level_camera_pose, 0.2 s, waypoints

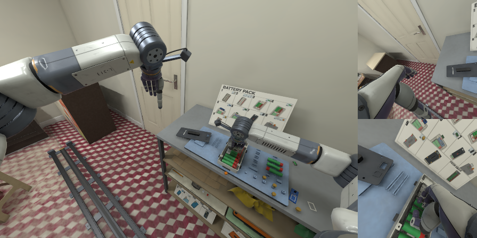R 277 525 429, -14 97 -18, 59 23 77, 9, tips 18 30 107, 17 64 109, 6 43 74, -10 40 66, -21 39 59. L -83 218 446, 0 100 0, 23 0 -97, 96, tips 15 12 123, 21 -106 124, 4 -106 125, -13 -107 122, -28 -104 102. Base. Camera 559, 0 58 81, 100 0 0
R569631357486597482559523577009t500500500i500500500m500500500r500500500l500500500 L479554362500600500523500403096t500500500i500500500m500500500r500500500l500500500 B500500500

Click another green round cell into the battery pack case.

R568630355485597481559524577012i498505503
